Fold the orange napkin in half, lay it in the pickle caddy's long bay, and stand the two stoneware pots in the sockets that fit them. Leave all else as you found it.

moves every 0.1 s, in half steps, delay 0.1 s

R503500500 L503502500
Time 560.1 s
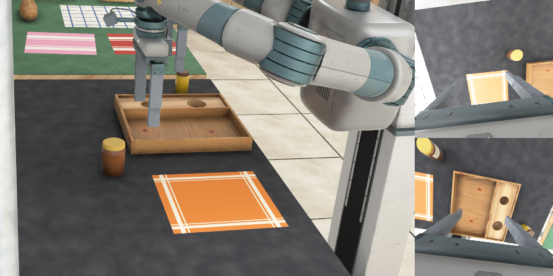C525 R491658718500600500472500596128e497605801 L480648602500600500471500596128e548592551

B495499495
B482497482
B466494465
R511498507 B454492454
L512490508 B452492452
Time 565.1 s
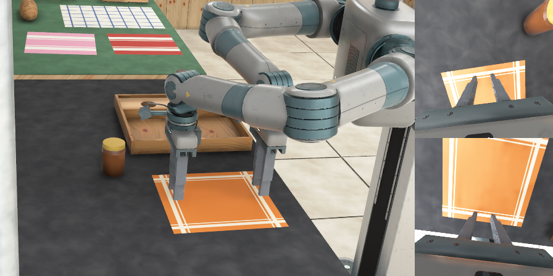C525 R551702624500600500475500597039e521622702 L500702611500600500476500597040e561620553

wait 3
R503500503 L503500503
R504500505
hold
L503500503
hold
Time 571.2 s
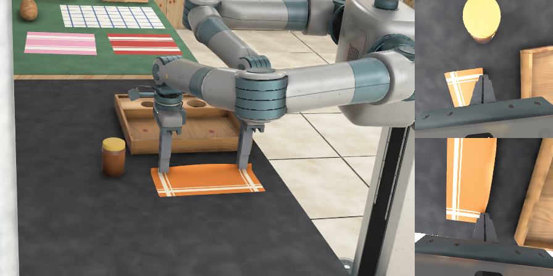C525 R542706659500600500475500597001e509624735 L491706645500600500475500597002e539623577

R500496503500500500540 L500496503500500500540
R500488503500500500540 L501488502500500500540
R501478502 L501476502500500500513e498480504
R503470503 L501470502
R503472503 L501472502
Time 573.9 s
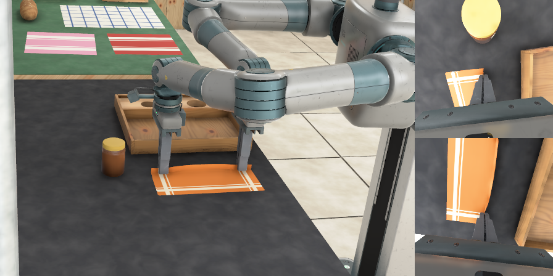C525 R542707658500600500475500597002e509626735 L491707645501600500475500597002e539623578

hold
R502488506 L501488504
R501472510e498470513 L502472509
R499444517 L499442517
R495418522 L497416524
R496398527 L495396528
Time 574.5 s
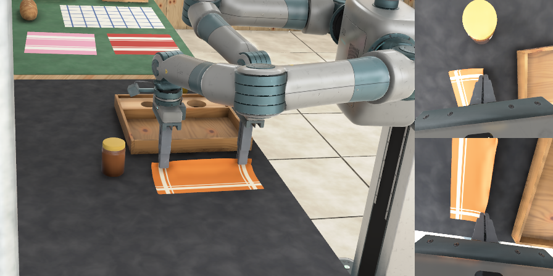C525 R541701660500600500475500597002e509622736 L491701647501600500475500597002e539621578

R496384529 L496384529
R496380532 L496378532e495432525
R494380534 L496378532e495428531
R494388539 L494386539
R492400549 L491400547
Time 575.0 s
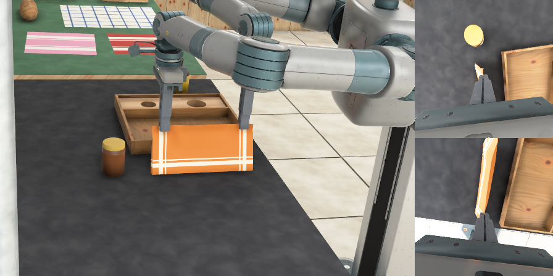C525 R540678666500600500475500597002e509607743 L489678652500600500475500597002e538608582

R488430566 L488430566
R482460584e504478594 L482458584
R478492598e503498608 L479492599498500501500
R476516604e504514615 L477516606
R478538600500500500500e506528608 L478538603
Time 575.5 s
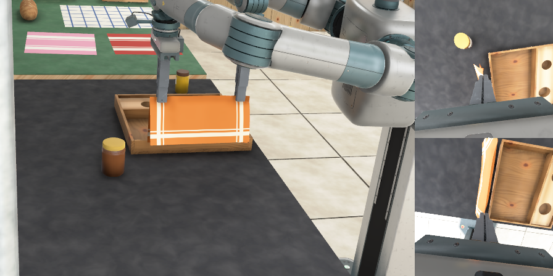C525 R536666680500600500475500597002e510599759 L486666667501600499475501597002e533601595

R480552593 L480552593
R481564582 L482564584
R482568578 L483570575
R483572575 L484572574e479540573
R483570575 L484572574e481542574
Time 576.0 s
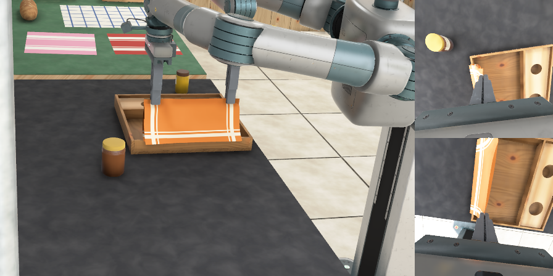C525 R532677699500600499475501597002e511607779 L481678686501600499475501597002e526606612

R484570574 L483568575e485538575
R484568574 L484566574
R484566571 L484564571
R485562568 L485562568
R485558563 L485560563
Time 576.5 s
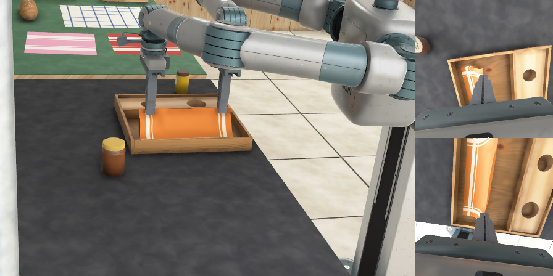C525 R528690712500600499475501597002e516618796 L478690699501600499475501597002e523614628

R487556559 L487556559
R489550552 L489550552
R491544545e526518546 L491544545
R494534534 L494534534
R495524522 L498524523
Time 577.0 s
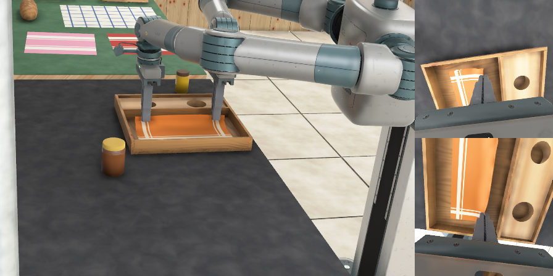C525 R525702725500600499475501597002e522626809 L474702712501600499475501597002e522623642

L499512511
hold
hold
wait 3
R502500496 L503500497
L503500495
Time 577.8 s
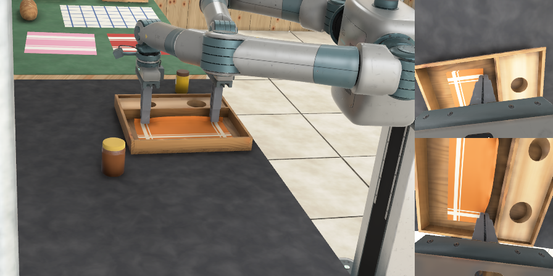C525 R524704728500600500475500597002e523627811 L474704715500600499475501597002e522625646

hold
R502502496
hold
hold
hold
R502500499500500500528 L503500497500502500528
